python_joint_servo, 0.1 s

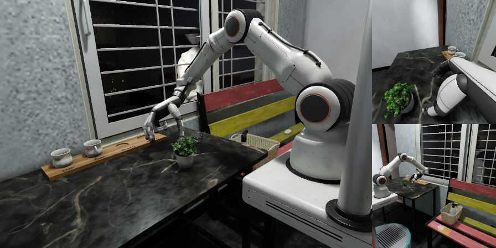R joints 7 47 79 -100 -98 132, 599 130 390, -55 30 -78, 44 90 3, 98, tips 21 7 177, 34 126 178, 9 126 178, -14 57 94, -31 55 85. Torso joints 435. Base. Camera -154 637 716, 74 -60 -29, -64 -76 -6
arm.servo_j([0.115, 0.817, 1.386, -1.752, -1.711, 2.305])
arm.gripper.move(0.098)
arm.move_thumb(0.021, 0.007, 0.177)
arm.move_index(0.034, 0.126, 0.178)
arm.move_middle(0.009, 0.126, 0.178)
arm.move_ring(-0.014, 0.057, 0.094)
arm.move_little(-0.031, 0.055, 0.085)
torso.move(0.435)
base.move(0.000, 0.000, 0.000)

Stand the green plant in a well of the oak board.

arm.servo_j([0.194, 0.902, 1.334, -1.684, -1.846, 2.420])
arm.move_thumb(0.022, 0.007, 0.177)
arm.move_ring(-0.014, 0.057, 0.093)
arm.move_little(-0.030, 0.055, 0.085)
